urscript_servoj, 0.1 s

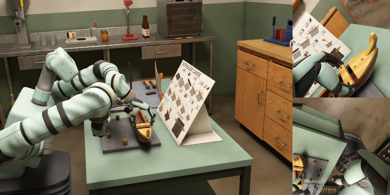R joints 100 130 -56 96 -67 133 -93, 403 -386 232, 31 93 -20, -43 -5 -90, 20, tips 13 23 105, 20 55 105, 5 56 105. L joints 140 24 -80 83 113 -109 124, 563 -129 101, 0 2 -100, -100 1 0, 56, tips 13 -6 104, 20 -74 105, 6 -75 105. Torso joints 47. Base. Camera 357 -1330 626, 17 93 -32, 98 -20 -5
servoj([1.7437, 2.2736, -0.9758, 1.6781, -1.1699, 2.3262, -1.6224]) # right
rq_move(192) # right
set_thumb([0.013, 0.023, 0.105]) # right
set_index([0.020, 0.055, 0.105]) # right
set_middle([0.005, 0.056, 0.105]) # right
servoj([2.4461, 0.4239, -1.3920, 1.4540, 1.9661, -1.9001, 2.1603]) # left
rq_move(77) # left
set_thumb([0.013, -0.006, 0.104]) # left
set_index([0.020, -0.074, 0.105]) # left
set_middle([0.006, -0.075, 0.105]) # left
set_torso([0.047])
set_base([0.000, 0.000, 0.0000])

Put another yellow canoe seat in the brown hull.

rq_move(191) # right
servoj([2.4395, 0.4220, -1.3967, 1.4603, 1.9568, -1.8952, 2.1664]) # left
rq_move(125) # left
set_thumb([0.012, -0.014, 0.104]) # left
set_index([0.020, -0.070, 0.105]) # left
set_middle([0.006, -0.071, 0.105]) # left
set_base([0.000, 0.000, -0.0002])
